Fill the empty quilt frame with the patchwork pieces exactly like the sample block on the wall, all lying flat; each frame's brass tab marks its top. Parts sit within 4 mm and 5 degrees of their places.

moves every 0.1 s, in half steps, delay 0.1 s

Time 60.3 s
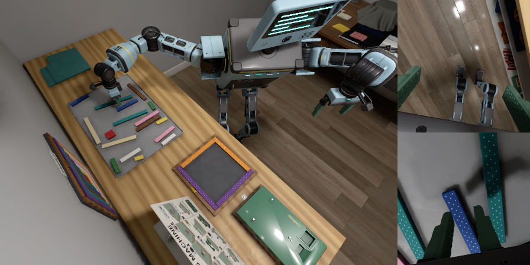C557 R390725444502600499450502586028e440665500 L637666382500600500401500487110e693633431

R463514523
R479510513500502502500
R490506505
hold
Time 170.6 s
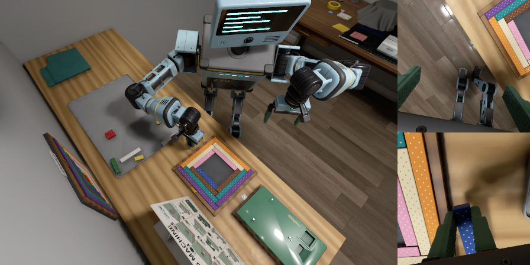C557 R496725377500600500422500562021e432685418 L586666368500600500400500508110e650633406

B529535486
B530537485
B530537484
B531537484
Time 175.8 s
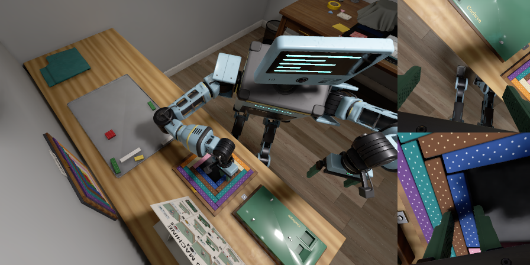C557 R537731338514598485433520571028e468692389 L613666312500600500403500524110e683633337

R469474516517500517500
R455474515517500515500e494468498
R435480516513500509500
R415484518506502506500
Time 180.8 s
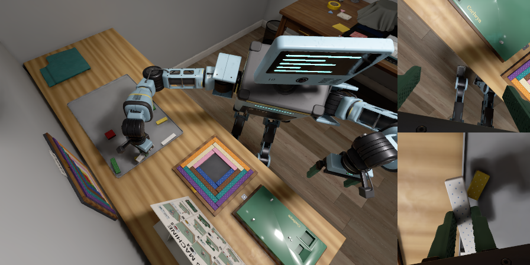C557 R446721362499600500412500547021e450675438 L613666312500600500403500524110e683633337

R594500492500460498500
R596500491502460500500
R594500494502462500500e500504474
R596500491500462498500e502504468
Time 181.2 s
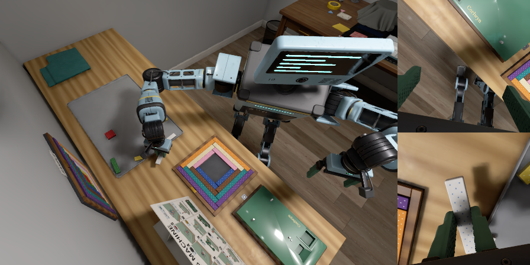C557 R464721361500600500403500522021e450677435 L613666312500600500403500524110e683633337

R596500491500460498500e503504460
R594500494500460500500
R596500493500460500500
R596500491500462498500
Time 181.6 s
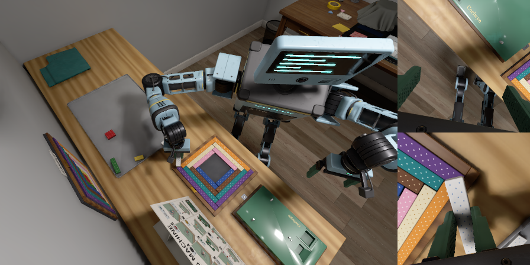C557 R484722359500600500400500493021e450678426 L613666312500600500403500524110e683633337

R596500491500462498500
R594500494500460500500
R596502493500460500500
R594508494500460500500
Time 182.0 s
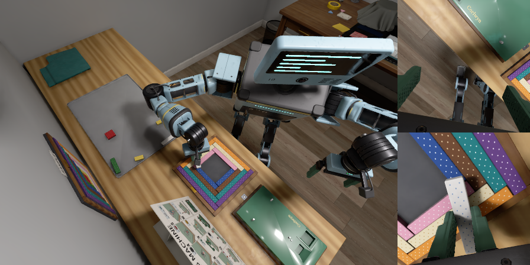C557 R507722357500600500408500461021e455682408 L613666312500600500403500524110e683633337

R594512492500462498500e537514423
R586514494500466498500e539508429
R572516495500470500500
R550518497500478500500
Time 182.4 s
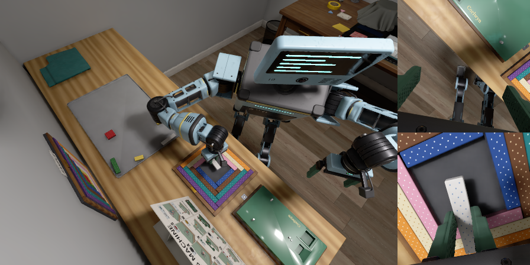C557 R526724355500600500422500438021e463685393 L613666312500600500403500524110e683633337

R530516498500488498500
R514510499500494498500
hold
hold
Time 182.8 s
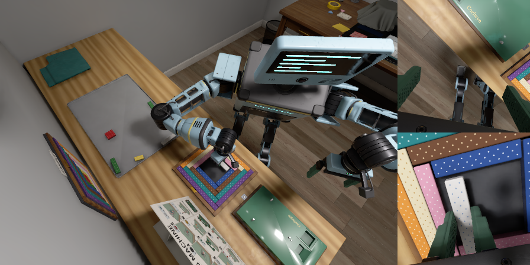C557 R531727355500600500428501431021e465686390 L613666312500600500403500524110e683633337

hold
R500508500
R500518500500500502500
R500524500
R500526500
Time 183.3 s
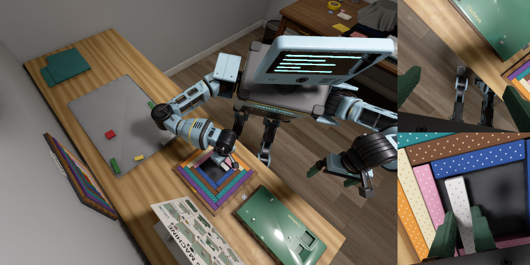C557 R531729355500600500428500431021e465687390 L613666312500600500403500524110e683633337

R500518500
hold
hold
R500500500500500500510
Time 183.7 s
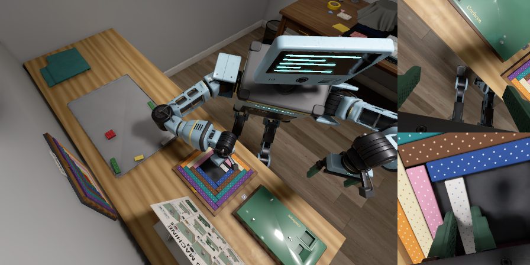C557 R531732355499600501428500431021e465689391 L613666312500600500403500524110e683633337

R500500500500500500507
hold
hold
R498496500506500494500
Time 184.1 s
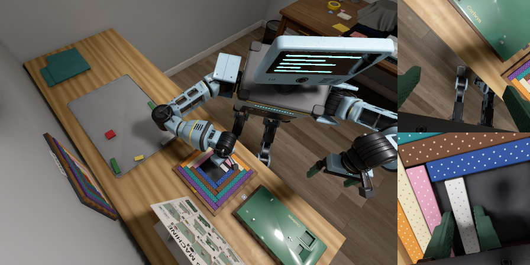C557 R531732355499600501428500431028e465689391 L613666312500600500403500524110e683633337

R494490504517500483500
R497490510521500479500
R509494515519500481500
R517500517511500487500
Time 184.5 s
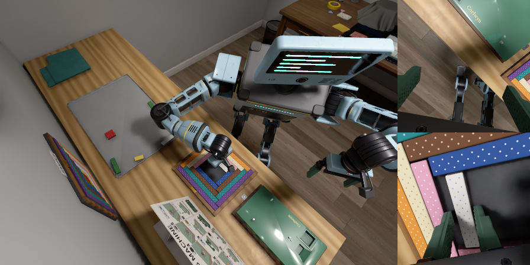C557 R532731357512598513429518432028e464690394 L613666312500600500403500524110e683633337

R515500513
R509500509
hold
hold
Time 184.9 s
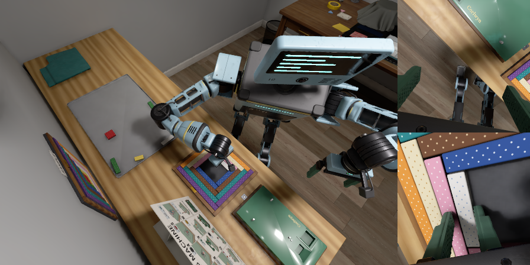C557 R534731359515598515429521432028e464690394 L613666312500600500403500524110e683633337

hold
R491490491493500509500
R483478485485502517500
R477472492483508517500
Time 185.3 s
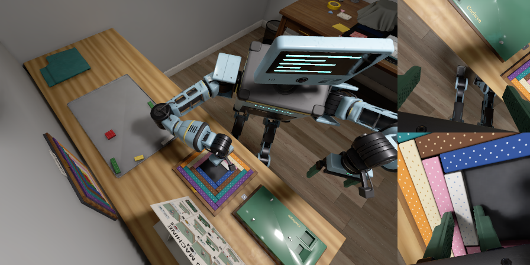C557 R532728357509599509428513432028e464688393 L613666312500600500403500524110e683633337

R474474504485512515500
R463478513489520511500
R455482519495528508500
R447488524498534504500
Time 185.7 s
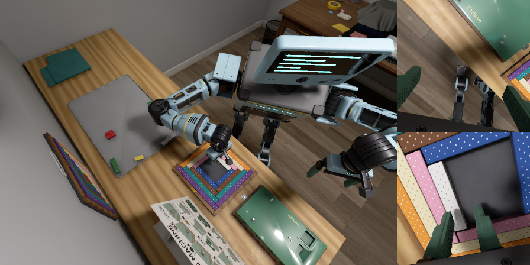C557 R526724359501600501420501440028e462685395 L613666312500600500403500524110e683633337

R446494526500536500500e470484562
R444498526500538500500e469482568
R446500528500538500500
R446500528502538500500
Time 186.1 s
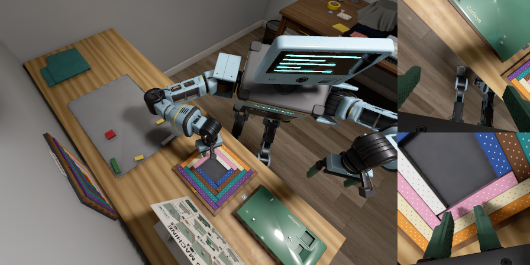C557 R514723365500600500407500464028e455682408 L613666312500600500403500524110e683633337

R444500526502536500500
R444500526500536500500
R444500528500536500500
R444500528500538500500
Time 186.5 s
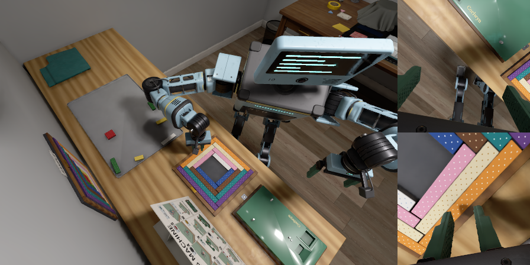C557 R503723371501600500400501491028e451679424 L613666312500600500403500524110e683633337

R444500526500538500500
R446500526500536500500
R446500528500536502500
R444500528500538502500
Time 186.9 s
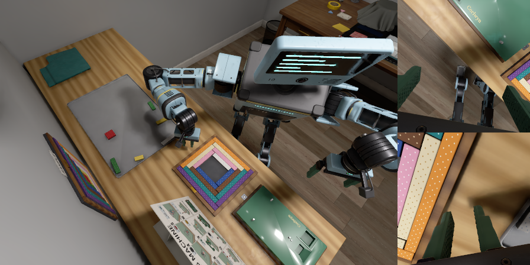C557 R491723376501600500402501518028e450675439 L613666312500600500403500524110e683633337

R444500526500538500500
R444502528502536500500
R444506528500536500500
R444510528500538500500
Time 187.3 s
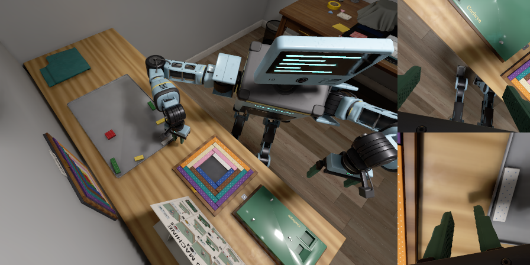C557 R479723382501600500411500545028e451671452 L613666312500600500403500524110e683633337

R446512526500536500500
R453514521500530500500
R463516519500524500500
R479516511500516502500
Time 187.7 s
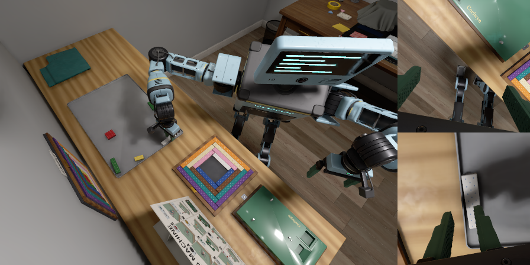C557 R468726388501600500425501566028e454667462 L613666312500600500403500524110e683633337

R488510505500508502500e501506508
R494506502
R498502500
hold
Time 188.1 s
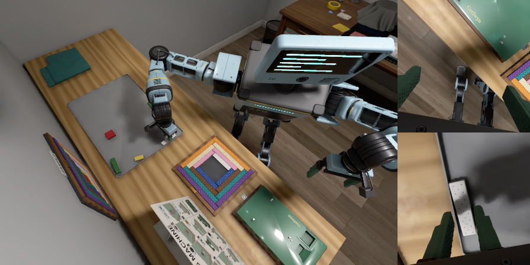C557 R466728389500600500428501570028e455667465 L613666312500600500403500524110e683633337

R502498500500500500500
R500502500
R502512500
R502522500
R502522500
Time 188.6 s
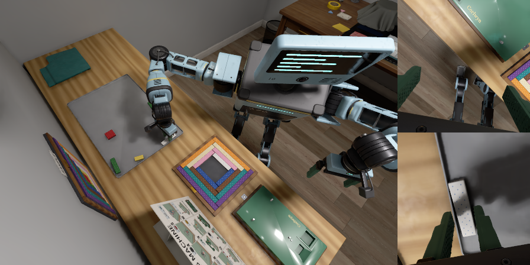C557 R466730389500600500428501570028e454667464 L613666312500600500403500524110e683633337

R502516500
hold
hold
hold
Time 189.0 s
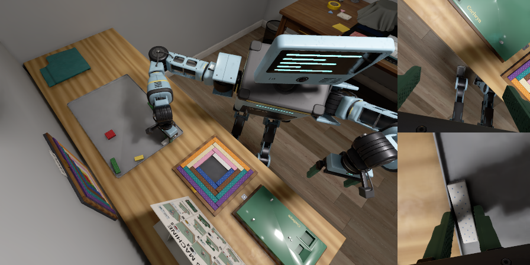C557 R467732389500600500428500570028e454667464 L613666312500600500403500524110e683633337

R500500500500500500487
hold
hold
hold
R500490500
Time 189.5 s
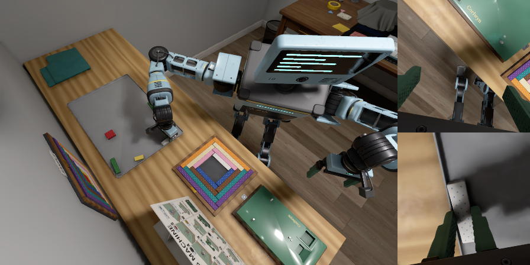C557 R467732389500600500428500570021e454667464 L613666312500600500403500524110e683633337

R500474500500500500491
R508462495
R521458487
R538464473
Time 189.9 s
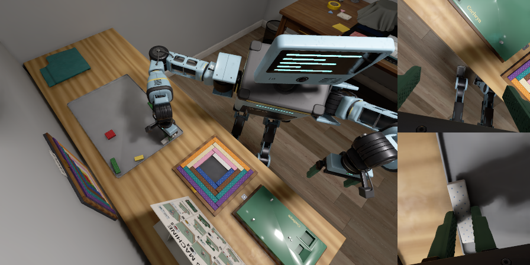C557 R468726388500600500428501570021e454667463 L613666312500600500403500524110e683633337

R556472462500502500500
R569480455
R577488451500502498500
R581494446
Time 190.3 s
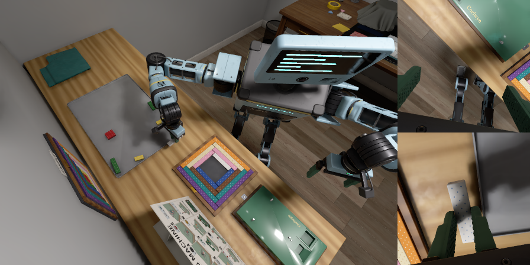C557 R480721380500600500429500570021e450672448 L613666312500600500403500524110e683633337

R581500446
R581502446500502500500
R581504446
R581508448
